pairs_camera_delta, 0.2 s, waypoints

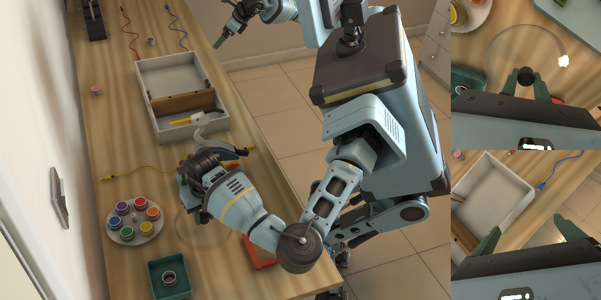R -16 -441 1743, -55 45 71, 31 -67 67, 110. L -61 190 1253, 0 71 70, 88 -33 34, 31. Base. Camera 1079, 0 -71 -70

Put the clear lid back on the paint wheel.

R: position x=+0 y=+0 z=+0 | L: position x=-8 y=-22 z=-19 rotation rx=+0.0 ry=-0.7 rz=-0.7 grip=-31 | base forward=+0 left=+0 turn_left=+0.0
